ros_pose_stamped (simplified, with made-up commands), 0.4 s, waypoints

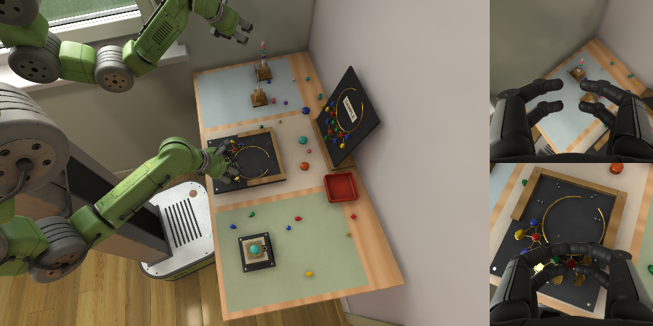R 371 -112 40, 54 6 -84, 12 -99 1, 0, tips 18 -8 130, 18 6 130, -18 12 131, -18 -12 130. L 542 210 251, 47 33 -82, 57 -82 0, 22, tips 18 19 130, 18 -19 131, -18 -19 131, -18 19 131. Base. Camera 314 -494 804, 11 44 -89, 91 -40 -8
right_pose: {position: {x: 0.3708, y: -0.1117, z: 0.0401}, orientation: {x: -0.957, y: -0.061, z: -0.284, w: 0.015}}
right_gripper: {position: 0.0000}
right_thumb: {thumb_x: 0.0184, thumb_y: -0.0080, thumb_z: 0.1299}
right_index: {index_x: 0.0184, index_y: 0.0055, index_z: 0.1295}
right_middle: {middle_x: -0.0184, middle_y: 0.0118, middle_z: 0.1306}
right_ring: {ring_x: -0.0184, ring_y: -0.0124, ring_z: 0.1305}
left_pose: {position: {x: 0.5424, y: 0.2096, z: 0.2507}, orientation: {x: -0.910, y: -0.285, z: -0.287, w: 0.089}}
left_gripper: {position: 0.0218}
left_thumb: {thumb_x: 0.0184, thumb_y: 0.0187, thumb_z: 0.1304}
left_index: {index_x: 0.0184, index_y: -0.0191, index_z: 0.1311}
left_middle: {middle_x: -0.0184, middle_y: -0.0194, middle_z: 0.1305}
left_ring: {ring_x: -0.0184, ring_y: 0.0193, ring_z: 0.1307}
base: {forward: 0.0000, left: 0.0000, turn_left: 0.000}

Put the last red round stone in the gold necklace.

right_pose: {position: {x: 0.3703, y: -0.1108, z: 0.0280}, orientation: {x: -0.957, y: -0.065, z: -0.284, w: 0.016}}
right_thumb: {thumb_x: 0.0184, thumb_y: -0.0063, thumb_z: 0.1288}
right_index: {index_x: 0.0184, index_y: 0.0041, index_z: 0.1286}
right_middle: {middle_x: -0.0184, middle_y: 0.0080, middle_z: 0.1286}
right_ring: {ring_x: -0.0184, ring_y: -0.0091, ring_z: 0.1286}
left_pose: {position: {x: 0.5424, y: 0.2097, z: 0.2507}, orientation: {x: -0.910, y: -0.285, z: -0.286, w: 0.089}}
left_gripper: {position: 0.0219}
left_thumb: {thumb_x: 0.0184, thumb_y: 0.0194, thumb_z: 0.1302}
left_index: {index_x: 0.0184, index_y: -0.0192, index_z: 0.1310}
left_middle: {middle_x: -0.0184, middle_y: -0.0197, middle_z: 0.1305}
left_ring: {ring_x: -0.0184, ring_y: 0.0192, ring_z: 0.1308}
